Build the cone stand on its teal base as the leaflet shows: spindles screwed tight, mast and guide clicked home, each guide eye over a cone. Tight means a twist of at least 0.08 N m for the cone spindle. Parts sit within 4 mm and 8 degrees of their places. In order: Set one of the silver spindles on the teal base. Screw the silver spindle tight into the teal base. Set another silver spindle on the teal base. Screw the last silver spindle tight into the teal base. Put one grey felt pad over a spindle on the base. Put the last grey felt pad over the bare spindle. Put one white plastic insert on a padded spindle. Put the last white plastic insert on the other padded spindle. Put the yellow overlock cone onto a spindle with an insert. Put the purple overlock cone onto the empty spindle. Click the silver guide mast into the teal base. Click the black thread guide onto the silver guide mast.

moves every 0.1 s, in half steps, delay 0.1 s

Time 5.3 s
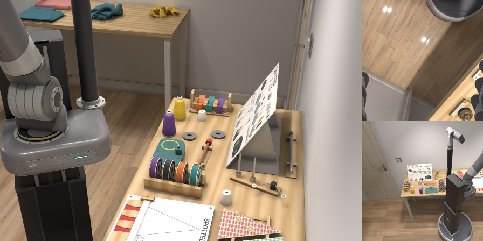C531 R365680408500600500595500532152t500408676i530590678m500590678r470590678e397554483

B500500537
B500500543
B500500550
R502500498 B500500557
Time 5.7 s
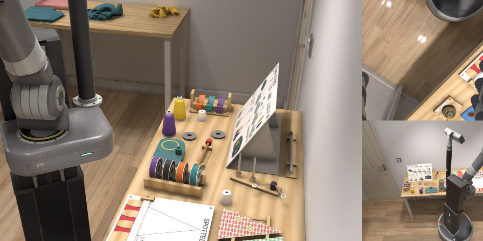C531 R382680405500600500590500544152t500408676i530590678m500590678r470590678e403554483

B500500562
B500500567
B500500571
B500500574
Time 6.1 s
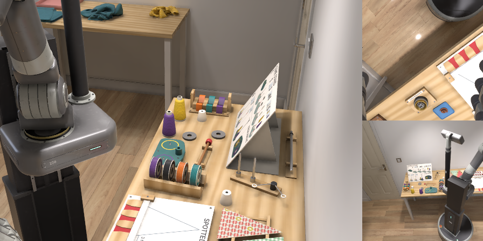C531 R409680403500600500579500561152t500408676i530590678m500590678r470590678e414554484

B500500578
R502500502 B500500580
B500500581
B500500581
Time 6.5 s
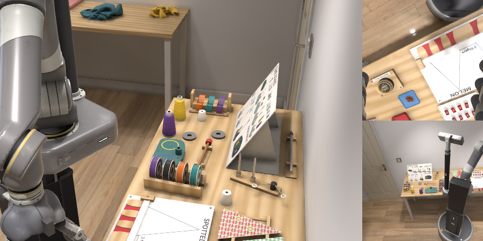C531 R440680409500600500561500579152t500408676i530590678m500590678r470590678e425554489

B500500581
B500500580
B500500577
B500500575
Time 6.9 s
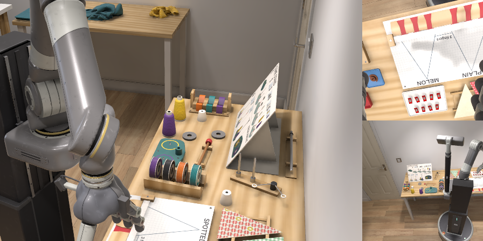C531 R469680423500600500540500592152t500408676i530590678m500590678r470590678e435554496

B500500572
B500500567
B500500562
R498500498 B500500556
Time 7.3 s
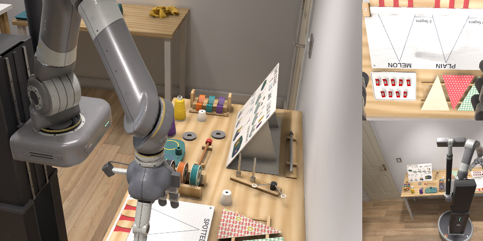C531 R491680440500600500520500598152t500408676i530590678m500590678r470590678e442554504

B500500550
B500500544
B500500537
B500500529
